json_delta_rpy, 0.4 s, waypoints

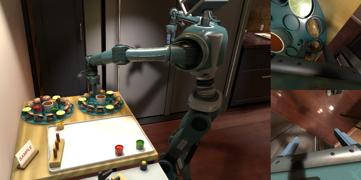R 324 -451 258, 0 0 -100, 0 100 0, 110. L 593 216 28, -1 1 -100, 87 -50 -1, 46. Base. Camera -159 1307 671, 36 -83 -42, -91 -41 4

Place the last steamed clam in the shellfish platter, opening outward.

{"right": {"position": {"x": 0.1, "y": 0.0, "z": 0.0}}, "left": {"position": {"x": -0.1, "y": 1.4, "z": 43.5}}}
